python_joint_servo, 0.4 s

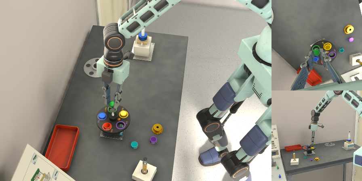R joints 11 47 2 82 7 46 -58, 630 -69 111, 10 9 -99, -69 72 0, 24. Torso joints 392. Camera 817 684 1105, -22 -60 -77, -94 34 1
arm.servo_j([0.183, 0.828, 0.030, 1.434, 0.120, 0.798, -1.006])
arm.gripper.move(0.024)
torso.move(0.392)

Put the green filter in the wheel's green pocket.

arm.servo_j([0.182, 0.831, 0.029, 1.437, 0.119, 0.791, -1.003])
arm.gripper.move(0.020)
